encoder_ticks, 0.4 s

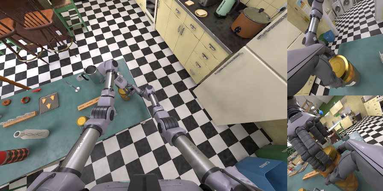R joints 33 -16 36 75 -49 -25, 557 145 127, -21 93 -29, 98 22 0, 84, tips 15 -4 125, 25 97 127, 5 93 125, -12 43 56, -28 40 51. L joints 46 -4 50 32 -112 -112, 553 156 172, 0 0 -100, 54 84 0, 78, tips 15 -1 125, 25 -94 125, 5 -93 125, -12 -41 58, -27 -38 53. Torso joints 661. Base. Camera 216 -2 888, 37 -1 -93, -3 -100 0
2422,1870,2456,2900,1490,1764,84,15,-4,125,25,97,127,5,93,125,-12,43,56,-28,40,51,2567,2004,2612,2407,774,775,78,15,-1,125,25,-94,125,5,-93,125,-12,-41,58,-27,-38,53,661,0,0,2048

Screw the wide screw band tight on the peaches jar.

2423,1870,2455,2901,1488,1763,69,20,48,120,25,82,129,4,71,122,-12,43,56,-27,40,51,2606,1991,2534,2367,767,691,63,18,-50,117,23,-67,124,5,-68,122,-12,-42,56,-27,-39,51,661,0,0,2048
